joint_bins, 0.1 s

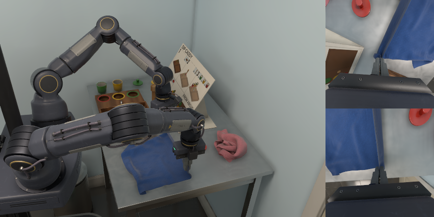R joints 9 62 29 73 -51 63 -62, 577 -123 58, -1 3 -100, 99 15 -1, 2. L joints 19 55 39 88 -57 59 161, 538 138 77, 5 -9 -99, -88 -48 0, 2. Torso joints 574. Base. Camera 323 -946 900, 15 81 -56, 98 -17 2

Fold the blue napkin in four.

128 131 127 127 127 126 128 83 128 133 125 127 125 124 129 83 128 128 128 128
